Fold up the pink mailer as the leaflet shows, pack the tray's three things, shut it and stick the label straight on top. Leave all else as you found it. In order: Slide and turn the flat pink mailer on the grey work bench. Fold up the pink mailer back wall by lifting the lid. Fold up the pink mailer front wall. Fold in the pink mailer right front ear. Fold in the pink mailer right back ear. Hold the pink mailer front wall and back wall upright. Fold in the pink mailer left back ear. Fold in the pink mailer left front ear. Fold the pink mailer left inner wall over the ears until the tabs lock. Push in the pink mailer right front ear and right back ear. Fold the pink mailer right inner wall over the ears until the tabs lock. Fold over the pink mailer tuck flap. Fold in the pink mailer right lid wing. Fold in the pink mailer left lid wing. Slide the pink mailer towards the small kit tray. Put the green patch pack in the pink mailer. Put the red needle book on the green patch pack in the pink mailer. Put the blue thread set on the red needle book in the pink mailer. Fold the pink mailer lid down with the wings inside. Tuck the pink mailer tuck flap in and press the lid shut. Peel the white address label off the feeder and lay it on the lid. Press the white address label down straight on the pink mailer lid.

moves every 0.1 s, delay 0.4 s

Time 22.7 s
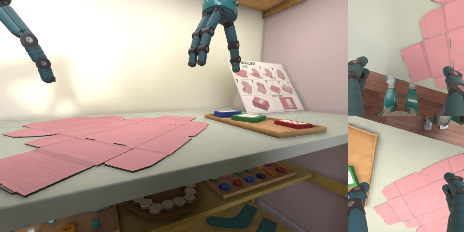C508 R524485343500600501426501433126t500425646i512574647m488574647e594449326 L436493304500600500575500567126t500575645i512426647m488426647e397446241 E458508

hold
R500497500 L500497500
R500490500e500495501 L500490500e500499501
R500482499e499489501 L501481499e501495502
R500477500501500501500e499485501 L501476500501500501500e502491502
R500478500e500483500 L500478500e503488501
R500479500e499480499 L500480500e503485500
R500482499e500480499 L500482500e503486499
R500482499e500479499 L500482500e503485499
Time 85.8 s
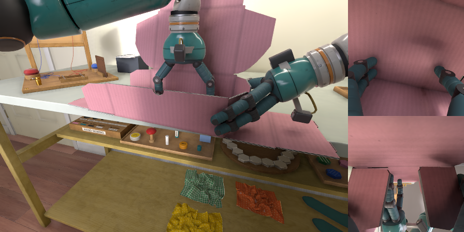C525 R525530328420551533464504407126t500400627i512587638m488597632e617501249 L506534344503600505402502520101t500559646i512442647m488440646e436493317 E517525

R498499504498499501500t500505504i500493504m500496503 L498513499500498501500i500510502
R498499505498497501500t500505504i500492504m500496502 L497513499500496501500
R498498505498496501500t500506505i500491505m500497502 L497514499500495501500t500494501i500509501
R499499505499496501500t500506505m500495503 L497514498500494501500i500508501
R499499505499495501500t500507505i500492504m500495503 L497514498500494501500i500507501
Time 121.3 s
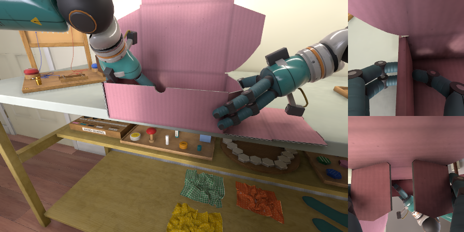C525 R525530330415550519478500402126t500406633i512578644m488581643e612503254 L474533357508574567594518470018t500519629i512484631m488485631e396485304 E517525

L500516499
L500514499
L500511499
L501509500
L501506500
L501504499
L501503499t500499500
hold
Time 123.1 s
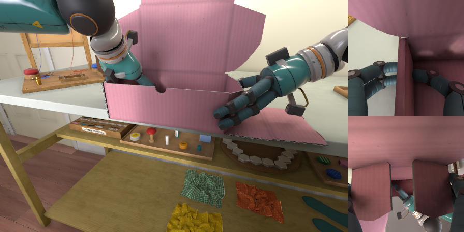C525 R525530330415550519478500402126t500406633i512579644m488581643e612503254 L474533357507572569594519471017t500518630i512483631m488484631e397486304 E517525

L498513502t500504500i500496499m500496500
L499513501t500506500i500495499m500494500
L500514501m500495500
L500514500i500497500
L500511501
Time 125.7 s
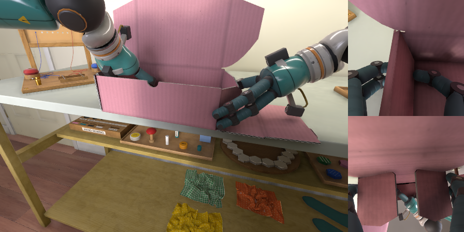C525 R525530329415550519478500402126t500410636i512577645m488583642e612503254 L474530357514570570597506475022t500519629i512480631m488481632e393485301 E517525

L499500500498501500500t500498500
Ri500502499m500498501 L499502500493501501500i500503499
L499503500487501502500
Rm500497501 L499503500486501501500
L500503500488501499500
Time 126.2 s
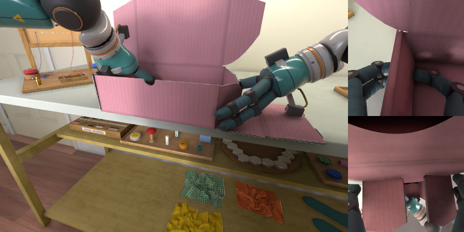C525 R525530330415550519478500403126t500414639i512585640m488588638e612503254 L475530357516570569596504474021t500519629i512481631m488482631e392484301 E517525

Ri500499500m500499501 L500503500489501498500
L499503499489502498500
Lm500508496
Ri500498501 L500500500497501499500
Rm500498501 Lt500498499i500502500m500507496
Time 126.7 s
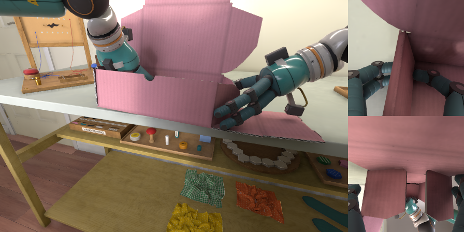C525 R525530330415550519477499403126t500414639i512587639m488586639e612503254 L474532356513582555597502474021t500519629i512481631m488481632e395482303 E517525

Rm500498502
Rm500497502
Rt500496497i500503498m500501499 Lm500507496
Rt500488489i500514491m500511492 L501501500501500499500
R499500499t500485487i500520486m500518487 L501501501504500499500
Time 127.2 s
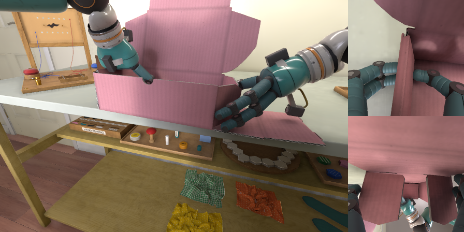C525 R525530329415550519478500402126t500414639i512586639m488587639e612503254 L474533356515586548596499473019t500519629i512483630m488483631e395481303 E517525

Ri500519486m500516488 L501500502505501499500t500497499m500507496
R500500498i500507495m500507495 L501500502505501499500i500502499
Ri500501500 L501501502505500499500i500502499
R500500498i500498501 L502501502505500499500t500498500i500503499m500506497
L501500501503500499500
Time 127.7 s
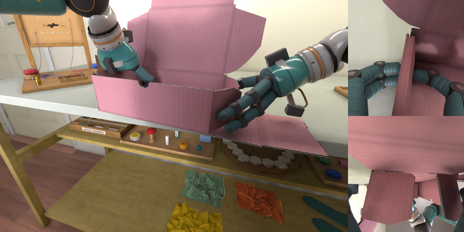C525 R525530329415550519478500402126t500402629i512600630m488600631e612503254 L474533357515584552596499473017t500518629i512484630m488485631e395482303 E517525

R500499499 Lt500498500
R500499499 Li500501500m500506497
R500500499 Lt500498499i500501500
Lt500498499
Lt500497499i500501500m500506497
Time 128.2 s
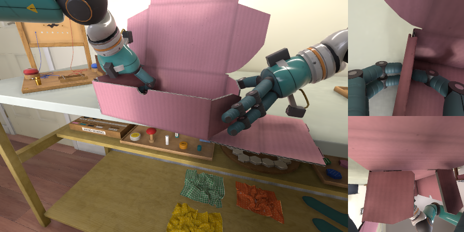C525 R525530328415550519478500402126t500399626i512601629m488603628e612503253 L475533358517580558596500472013t500516629i512487629m488486630e394483302 E517525

Li500501500
hold
Li500501500
Li500501500m500506497
R500499499 L500500500t500498499
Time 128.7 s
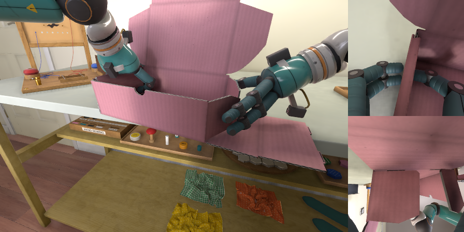C525 R525530328415550519478500402126t500399626i512600630m488603628e612503253 L475533358517580558596500472010t500515629i512488629m488488630e394483302 E517525

L500501500i500501500
R500500499 Lt500497499i500501500
hold
Li500501500
Lm500506496
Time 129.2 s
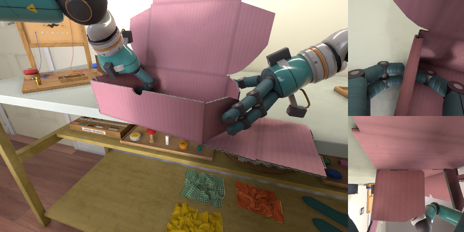C525 R525530328415550519478500402126t500399626i512600630m488603628e613503253 L475533358517580558596500472008t500514629i512490629m488489630e394483302 E517525

L500500500498500500500
L500501500494500501500
L500501501491500502500
L501501501490500503500
L501501500490500503500
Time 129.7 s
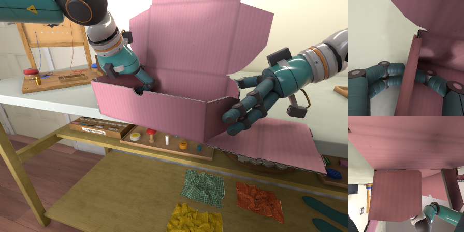C525 R525530328415550519478500402126t500399626i512600630m488603628e613503253 L475534358517580558596500472007t500514629i512491629m488489631e394483302 E517525

L500501500491501502500
L500501500494503501500
L500501500496505501500
L500501500497507501500
L500500501499509500500
